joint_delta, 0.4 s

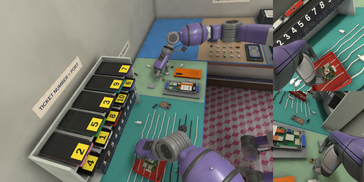R joints 104 45 -70 61 104 -62 -50, 648 -248 30, 2 3 -100, 55 83 4, 9, tips 18 30 106, 18 64 108, 6 43 74, -10 40 65. L joints 117 56 -89 95 67 -54 32, 619 244 62, 0 0 -100, -98 22 0, 12, tips 18 -28 107, 18 -66 108, 6 -44 74, -10 -40 66. Torso joints 336. Base. Camera 500 504 719, 28 -64 -71, -96 -25 -15

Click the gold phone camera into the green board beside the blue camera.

R468501502505493528496499t500500501i500500501m500500500r500500500 L500500500500500500500501t500500500m500500500r500500500 B500500500
